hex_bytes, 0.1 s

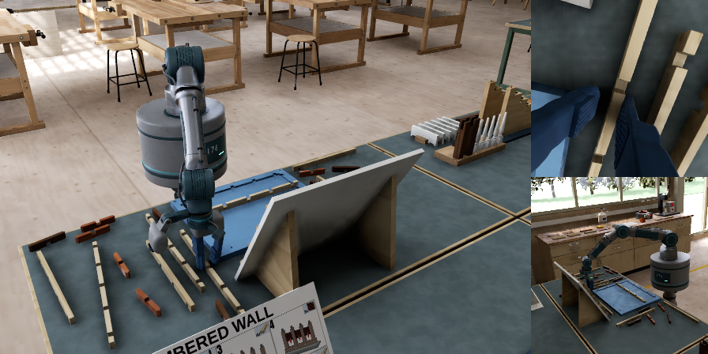R -173 821 1028, -1 100 -1, -86 -2 -51, 24. Base. Camera 825, 0 47 88, 100 0 0

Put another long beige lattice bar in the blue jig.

7FC7FE808800800800FFF800800800
